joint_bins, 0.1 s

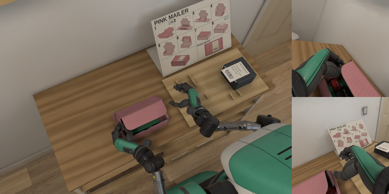R joints 39 19 -58 128 -25 -95 114, 492 7 977, 66 45 -61, 67 -72 19, 53, tips 15 13 124, 21 81 126, 4 81 126, -13 81 122, -28 83 110. L joints -14 13 -4 139 -31 -53 117, 485 260 930, 89 -29 -34, -31 -95 -1, 0, tips 16 -39 124, 23 -53 126, 4 -52 125, -12 -56 120, -27 -49 110. Torso joints 228. Base. Camera 90 361 2004, 39 -21 -90, -45 -89 1

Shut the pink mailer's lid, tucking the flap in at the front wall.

135 124 130 125 139 123 113 141 128 128 128 128 128 128 128 128 128 128 128 128 128 128 128 128 128 128 128 128 128 128 0 128 128 128 128 128 128 128 128 128 128 128 128 128 128 128 128 128 128 128
